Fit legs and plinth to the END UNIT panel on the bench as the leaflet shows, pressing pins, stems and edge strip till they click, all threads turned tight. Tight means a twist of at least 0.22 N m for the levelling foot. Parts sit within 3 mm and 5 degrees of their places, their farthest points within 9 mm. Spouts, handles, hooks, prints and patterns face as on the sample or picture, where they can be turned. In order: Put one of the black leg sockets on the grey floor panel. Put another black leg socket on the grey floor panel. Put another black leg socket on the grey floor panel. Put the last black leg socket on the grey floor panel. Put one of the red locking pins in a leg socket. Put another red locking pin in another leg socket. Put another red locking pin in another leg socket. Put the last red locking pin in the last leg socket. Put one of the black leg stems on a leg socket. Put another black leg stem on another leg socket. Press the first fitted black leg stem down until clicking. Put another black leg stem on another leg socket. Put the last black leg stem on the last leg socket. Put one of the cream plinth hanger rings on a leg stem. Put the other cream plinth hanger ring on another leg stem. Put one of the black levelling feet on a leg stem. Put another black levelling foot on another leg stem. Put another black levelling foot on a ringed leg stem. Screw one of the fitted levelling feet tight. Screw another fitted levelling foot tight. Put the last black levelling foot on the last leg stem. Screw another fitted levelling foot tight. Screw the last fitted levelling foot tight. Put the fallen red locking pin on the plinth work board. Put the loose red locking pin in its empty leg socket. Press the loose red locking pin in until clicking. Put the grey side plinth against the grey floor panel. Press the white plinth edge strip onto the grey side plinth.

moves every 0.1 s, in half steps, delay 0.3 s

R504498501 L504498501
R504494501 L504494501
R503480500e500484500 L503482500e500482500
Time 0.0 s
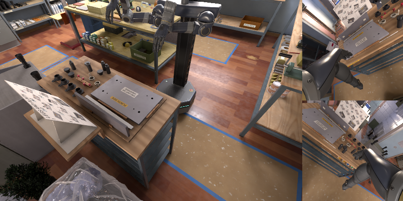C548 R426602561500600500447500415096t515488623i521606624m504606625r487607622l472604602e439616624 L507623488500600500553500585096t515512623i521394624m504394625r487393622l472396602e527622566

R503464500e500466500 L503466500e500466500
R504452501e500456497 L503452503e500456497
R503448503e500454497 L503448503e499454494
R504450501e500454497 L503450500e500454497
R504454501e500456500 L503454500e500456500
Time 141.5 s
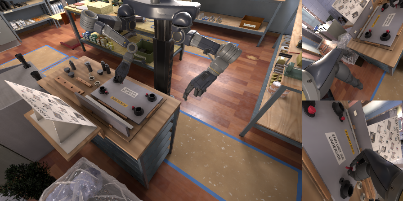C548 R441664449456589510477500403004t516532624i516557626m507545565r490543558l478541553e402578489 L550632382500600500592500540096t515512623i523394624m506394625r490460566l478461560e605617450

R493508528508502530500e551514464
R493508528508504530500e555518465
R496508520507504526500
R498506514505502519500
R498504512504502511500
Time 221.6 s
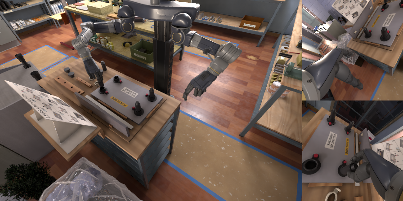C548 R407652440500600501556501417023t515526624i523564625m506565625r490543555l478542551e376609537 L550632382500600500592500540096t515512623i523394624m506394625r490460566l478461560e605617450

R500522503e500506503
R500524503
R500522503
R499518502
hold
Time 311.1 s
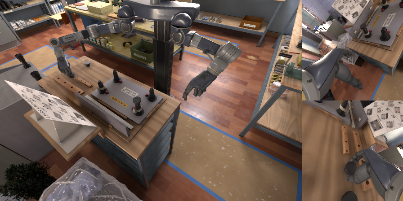C548 R332674486500600500540500409041t515517624i524573626m506574625r491540564l479539558e378620554 L550632382500600500592500540096t515512623i523394624m506394625r490460566l478461560e605617450

Rr499500497l500500498
Rl500500498
R502498501r500501497l500500498
R502490501
R502482501r500501498l500501498
R502476501
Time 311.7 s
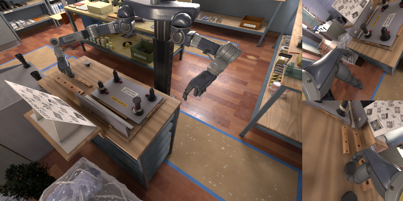C548 R332674486500600500540500409041t515517624i524573626m506573625r490540559l479539554e378620554 L550632382500600500592500540096t515512623i523394624m506394625r490460566l478461560e605617450

R503472503
R503472503r499502499l500501499
R504472501
R514474496500498500500e498480506
R526474491e498486509
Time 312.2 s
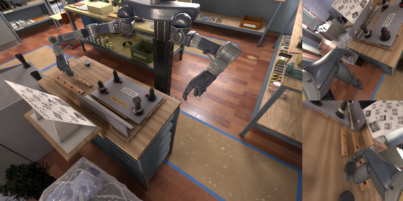C548 R332669486500600500540500409041t515517624i524573626m506573626r490541557l479540551e378618555 L550632382500600500592500540096t515512623i523394624m506394625r490460566l478461560e605617450

R547472482500498500500e503496518
R570472472500496500500e505494525
R585470467500494500500
R592468465498494499500
R593468463498494499500e503490513
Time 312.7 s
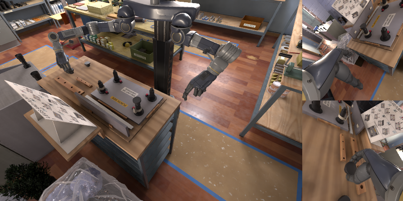C548 R338662483500600500542500409041t515517624i524573626m506573626r490543556l478541551e378615558 L550632382500600500592500540096t515512623i523394624m506394625r490460566l478461560e605617450

R592470462
R592468462500494500500
R593468463498494499500e495486488
R593468463498494499500e493478484
R593468463500494500500e493478481
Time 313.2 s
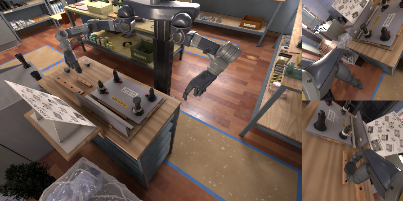C548 R362654473499600500546500411041t515517624i524573626m506573626r490543556l478541551e380612563 L550632382500600500592500540096t515512623i523394624m506394625r490460566l478461560e605617450

R593468463500494500500e492480470
R592468462498494499500e490476465
R590472463498494499500e491474458
R593474463501494498500e491476448
R595478462500494500500e492476444
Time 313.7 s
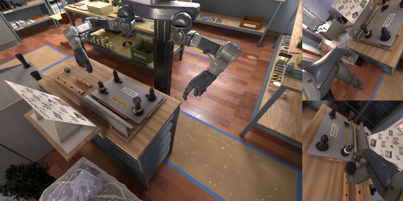C548 R388645462499600500551501414041t515517624i524573626m506573626r490543556l478541551e378607559 L550632382500600500592500540096t515512623i523394624m506394625r490460566l478461560e605617450

R595486462498494499500e496478436
R596492463498494499500t500516498e500476432
R596498463498494499500e503476427
R595498462498494499500
R595498462500494500500
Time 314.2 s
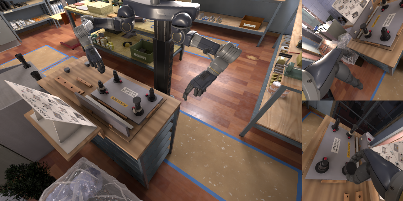C548 R414639451500600500556500417041t515517624i524573626m506573626r490543556l478541551e376600545 L550632382500600500592500540096t515512623i523394624m506394625r490460566l478461560e605617450

R596500463500496500500e518476416
R596500463498496499500e526474415
R596498463497494500500
R595498462497494500500
R595498462498494499500e546486413
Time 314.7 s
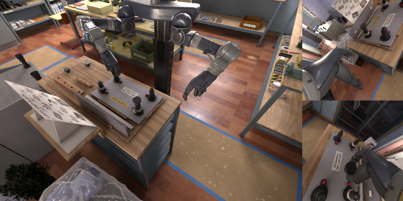C548 R440639440500600501560501420041t515517625i524573626m506573626r490543556l478541551e378593523 L550632382500600500592500540096t515512623i523394624m506394625r490460566l478461560e605617450

R593500463500494500500e552486416
R593500463500494500500e557494420
R595504465498494499500e563496425
R592508465498494499500
R582510467498494499500
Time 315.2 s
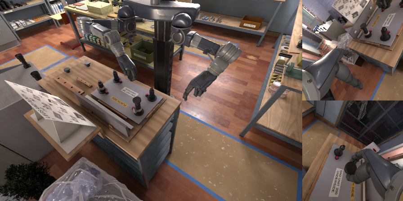C548 R467639429500600500565501424041t515517625i524573626m506573626r490543556l478541551e390588499 L550632382500600500592500540096t515512623i523394624m506394625r490460566l478461560e605617450

R565512476
R544510485e538506470
R525506492497498500500e525500482
R514502496
R508500499
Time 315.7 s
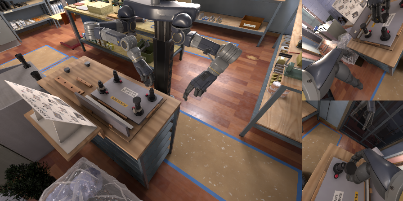C548 R490642419500600501569500427041t515517625i524573626m506573626r490543556l478541551e407590481 L550632382500600500592500540096t515512623i523394624m506394625r490460566l478461560e605617450

R504500501
hold
hold
hold
hold
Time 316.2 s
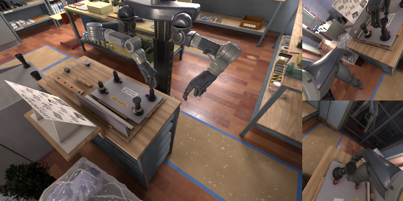C548 R495643417500600500569500428041t515517625i524573626m506573626r490543556l478541551e411590479 L550632382500600500592500540096t515512623i523394624m506394625r490460566l478461560e605617450

hold
R498500506
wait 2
R497498503
hold
R500500503
R500508503
R500514503
R500518503
